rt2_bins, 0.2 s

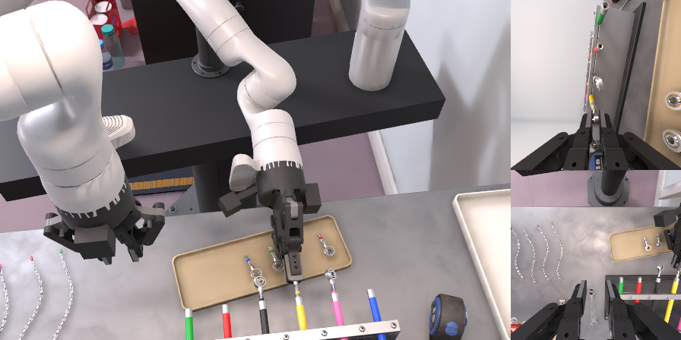R 505 -200 1016, -1 0 -100, 12 99 0, 27. L 523 19 897, 98 -12 -13, -15 -10 -98, 8. Camera 835 -104 1609, -56 13 -82, 23 97 -1

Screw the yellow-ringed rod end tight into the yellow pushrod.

0 128 128 128 128 128 128 175 128 128 128 148 127 125 181
